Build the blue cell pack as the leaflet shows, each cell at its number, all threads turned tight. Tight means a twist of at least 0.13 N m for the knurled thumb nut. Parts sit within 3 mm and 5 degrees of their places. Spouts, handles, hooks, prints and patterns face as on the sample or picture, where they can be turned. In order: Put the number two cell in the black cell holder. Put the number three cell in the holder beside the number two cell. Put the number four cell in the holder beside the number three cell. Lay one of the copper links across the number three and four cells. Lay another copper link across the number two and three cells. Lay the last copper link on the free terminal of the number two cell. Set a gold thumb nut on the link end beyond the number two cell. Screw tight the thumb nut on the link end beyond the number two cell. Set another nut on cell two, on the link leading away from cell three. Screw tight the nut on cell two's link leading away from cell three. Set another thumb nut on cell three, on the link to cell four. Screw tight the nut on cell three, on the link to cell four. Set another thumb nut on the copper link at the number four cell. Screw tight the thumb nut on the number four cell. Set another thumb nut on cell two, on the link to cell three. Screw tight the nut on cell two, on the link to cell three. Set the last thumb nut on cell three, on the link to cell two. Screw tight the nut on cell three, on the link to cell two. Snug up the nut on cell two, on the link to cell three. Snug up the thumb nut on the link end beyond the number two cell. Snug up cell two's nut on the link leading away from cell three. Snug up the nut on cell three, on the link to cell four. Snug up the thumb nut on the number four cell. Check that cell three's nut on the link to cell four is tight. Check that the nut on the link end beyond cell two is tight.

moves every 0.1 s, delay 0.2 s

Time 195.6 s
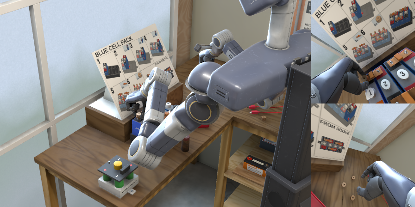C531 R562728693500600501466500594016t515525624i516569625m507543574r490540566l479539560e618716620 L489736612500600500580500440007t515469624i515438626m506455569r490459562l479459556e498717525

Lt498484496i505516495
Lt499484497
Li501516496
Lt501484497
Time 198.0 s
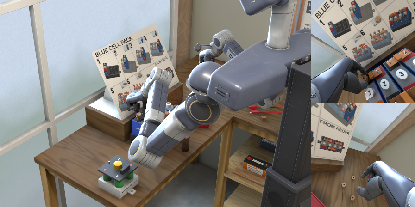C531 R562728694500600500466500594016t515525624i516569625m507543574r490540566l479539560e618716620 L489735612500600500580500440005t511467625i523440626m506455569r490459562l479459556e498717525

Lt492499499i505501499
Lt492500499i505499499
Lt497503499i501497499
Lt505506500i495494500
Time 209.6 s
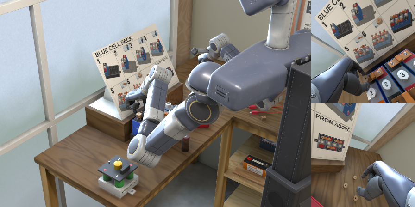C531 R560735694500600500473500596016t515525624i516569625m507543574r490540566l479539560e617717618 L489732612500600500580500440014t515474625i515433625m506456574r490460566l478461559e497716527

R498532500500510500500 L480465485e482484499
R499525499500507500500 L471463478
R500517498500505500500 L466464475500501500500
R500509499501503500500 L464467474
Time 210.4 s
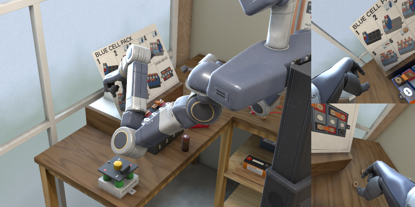C531 R557757694500600500494500600016t515525624i516569625m507543574r490540566l479539560e614720613 L468706598500600500580500440014t515474625i515433625m506456574r490460566l478461559e485705523

L469476477
L476481482500501500500
L483486487
L491492492
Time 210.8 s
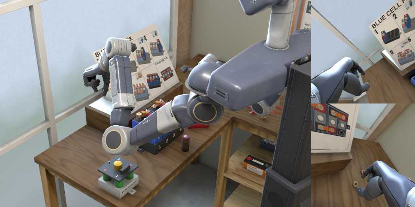C531 R557757694500600500494500600016t515525624i516569625m507543574r490540566l479539560e614720613 L453694587500600500579501439014t515474625i515433625m506456574r490460566l478461559e479698516

L497496496
hold
hold
hold
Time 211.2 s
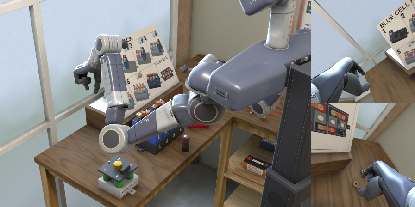C531 R557757694500600500494500600016t515525624i516569625m507543574r490540566l479539560e614720613 L447690584500600500579500438014t515474625i515433625m506456574r490460566l478461559e477696515

hold
hold
L502500500
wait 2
L501499500
hold
R501501499
R501506500
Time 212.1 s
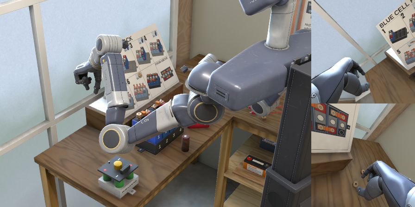C531 R557757694500600500494500600016t515525624i516569625m507543574r490540566l479539560e614720613 L448690584500600500579501438014t515474625i515433625m506456574r490460566l478461559e477696515

R502513500500501501500
R502517500
R501518500
R500515499
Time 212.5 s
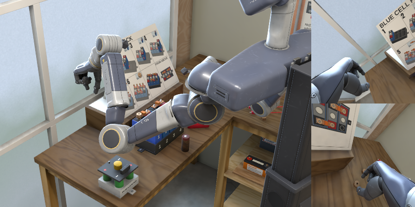C531 R557761695500600500495500600016t515525624i516569625m507543574r490540566l479539560e614721612 L448690584500600500579501438014t515474625i515433625m506456574r490460566l478461559e477696515

R501511499
R501507499
R501504500
hold
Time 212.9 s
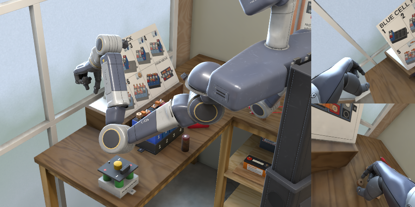C531 R557767695500600500495500600016t515525624i516569625m507543574r490540566l479539560e614721611 L448690584500600500579501438014t515474625i515433625m506456574r490460566l478461559e477696515

hold
R501499499
hold
Rt500504500i500496500
hold
Rt500504500i500496500
Rt500504500i500496500
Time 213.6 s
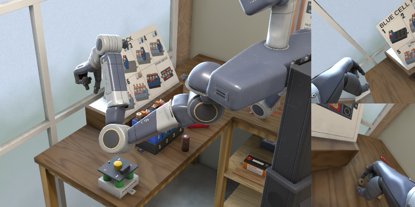C531 R557768695500600500495500600015t515525624i516568625m507543574r490540566l479539560e614721611 L448690584500600500579501438014t515474625i515433625m506456574r490460566l478461559e477696515

Ri500496500
Rt500503500i500495500
Rt499500500i500499500
Rt500504499i500495499m500501499l500500499
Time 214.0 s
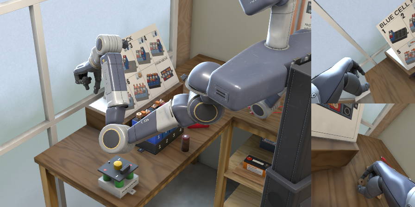C531 R557768695500600500495500600008t515530624i516563626m507543574r490540566l479539560e614721611 L448690584500600500579501438014t515474625i515433625m506456574r490460566l478461559e477696515

Rt500509497i501491497m500500497r500500497l500500497
Rt501511497i501489496
Rm500500497r500500497
Rt501512497i502489497m500500497r500500497l501501498
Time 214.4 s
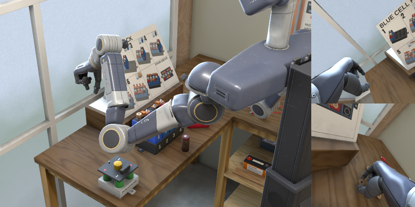C531 R557768695500600500495500600007t515531624i515562626m507543573r490540565l479539559e614721611 L448690584500600500579501438014t515474625i515433625m506456574r490460566l478461559e477696515

Rm500500497r500500497l501501498
Rm500500497l501501498
Rt501511497m500500497r500500497l500500498
hold
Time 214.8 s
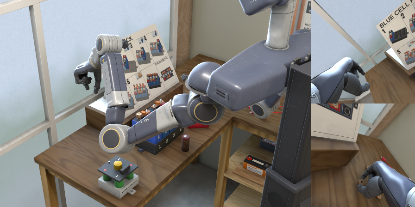C531 R557768695500600500495500600006t515532624i516561626m507543569r490540561l479540555e614721611 L448690584500600500579501438014t515474625i515433625m506456574r490460566l478461559e477696515

Rm500500497r500501497l500500498
R501500500
hold
Rm500501498r499501499l500501498
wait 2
R501496500r500502499
R501493500
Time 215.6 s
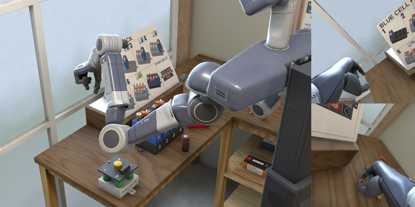C531 R557768695500600500495500600006t515532624i516561626m507544563r490541557l478541551e614721611 L448690584500600500579501438014t515474625i515433625m506456574r490460566l478461559e477696515

R501487500
R501481499
R500471497500498500500
R497463495500496500500e501494509
